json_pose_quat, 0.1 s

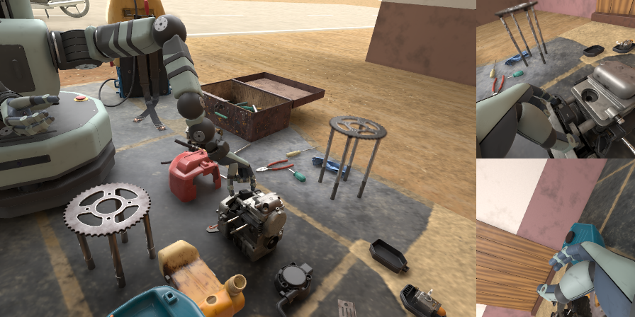R 473 110 422, 48 83 29, 86 -37 -37, 34, tips 13 16 105, 19 63 105, 6 62 105, -9 34 55. L 548 517 152, 54 -8 -84, 12 -98 17, 42, tips 12 -2 104, 13 -76 105, 5 -37 62, -8 -34 55. Camera 1103 145 646, -73 46 -51, 50 86 6
{"right": {"position": [0.473, 0.110, 0.422], "rotation": [0.529, -0.565, -0.192, -0.603], "gripper": 0.034, "thumb": [0.013, 0.016, 0.105], "index": [0.019, 0.063, 0.105], "middle": [0.006, 0.062, 0.105], "ring": [-0.009, 0.034, 0.055]}, "left": {"position": [0.548, 0.517, 0.152], "rotation": [0.066, 0.955, 0.080, 0.278], "gripper": 0.042, "thumb": [0.012, -0.002, 0.104], "index": [0.013, -0.076, 0.105], "middle": [0.005, -0.037, 0.062], "ring": [-0.008, -0.034, 0.055]}}

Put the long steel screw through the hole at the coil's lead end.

{"right": {"position": [0.473, 0.111, 0.422], "gripper": 0.033, "thumb": [0.012, 0.016, 0.105], "index": [0.019, 0.062, 0.105]}, "left": {"position": [0.552, 0.517, 0.147], "rotation": [0.066, 0.955, 0.080, 0.279], "gripper": 0.047, "thumb": [0.011, 0.001, 0.103], "index": [0.012, -0.080, 0.104], "ring": [-0.008, -0.034, 0.056]}}
